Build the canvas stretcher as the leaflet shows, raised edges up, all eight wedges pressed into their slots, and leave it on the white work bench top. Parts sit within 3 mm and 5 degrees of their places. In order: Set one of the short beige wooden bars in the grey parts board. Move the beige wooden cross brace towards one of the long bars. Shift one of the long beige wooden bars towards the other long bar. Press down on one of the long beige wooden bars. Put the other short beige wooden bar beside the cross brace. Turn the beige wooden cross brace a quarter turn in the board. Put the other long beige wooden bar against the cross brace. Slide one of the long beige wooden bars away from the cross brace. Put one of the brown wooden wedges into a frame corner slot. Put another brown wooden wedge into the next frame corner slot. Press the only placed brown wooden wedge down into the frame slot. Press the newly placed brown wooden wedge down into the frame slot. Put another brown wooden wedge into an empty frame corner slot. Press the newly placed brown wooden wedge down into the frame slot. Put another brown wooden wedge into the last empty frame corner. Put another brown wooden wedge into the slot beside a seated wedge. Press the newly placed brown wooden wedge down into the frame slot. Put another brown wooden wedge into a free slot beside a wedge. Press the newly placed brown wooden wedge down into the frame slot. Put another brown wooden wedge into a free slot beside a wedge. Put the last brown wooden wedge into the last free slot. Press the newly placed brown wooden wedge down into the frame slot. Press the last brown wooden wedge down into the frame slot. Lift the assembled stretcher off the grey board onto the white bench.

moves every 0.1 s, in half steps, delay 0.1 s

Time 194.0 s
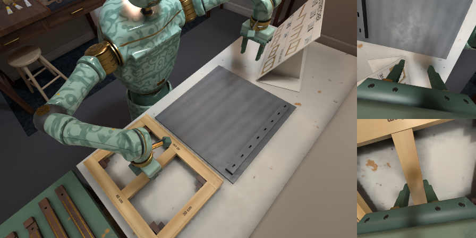C555 R461663308500600501571501429035e395612333 L564634420499600499430500571060e573592491

R499512501
R500508503
R500504503
R499504501
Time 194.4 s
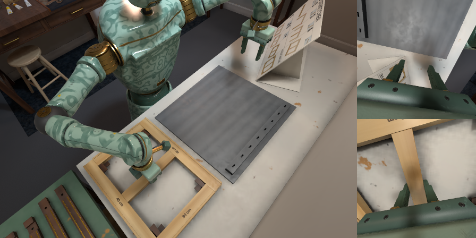C555 R461667307499600500572501430035e395614333 L564634420499600499430500571060e573592491

R499504501
R499502501
R499500501
hold
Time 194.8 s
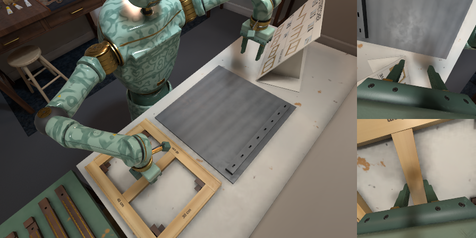C555 R461669307500600501571501430035e394614333 L564634420499600499430500571060e573592491

hold
R499502501499500501517
hold
hold
hold
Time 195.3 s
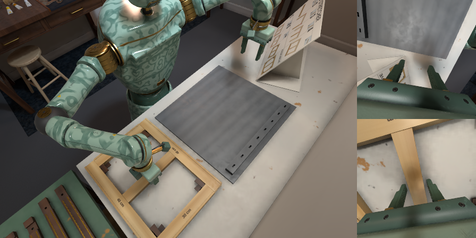C555 R461669307500600501571500430052e394615333 L564634420499600499430500571060e573592491

R499492501
R499480501
R500470500
R500462500
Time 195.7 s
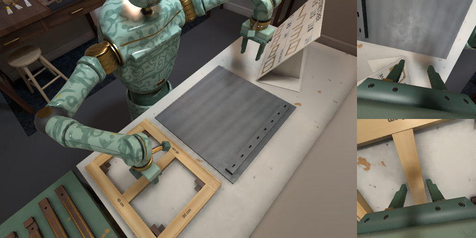C555 R461668307499600500571501430052e394614333 L564634420499600499430500571060e573592491

R500446503
R501424504
R503404509
R506396511
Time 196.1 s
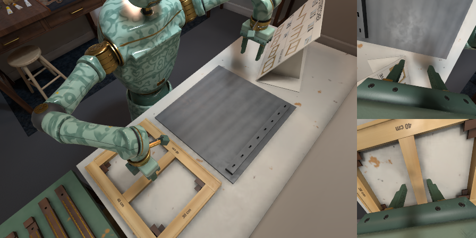C555 R461657307500600500571500430052e395609333 L564634420499600499430500571060e573592491

R506396511
R504398513
R503412511
R503434509
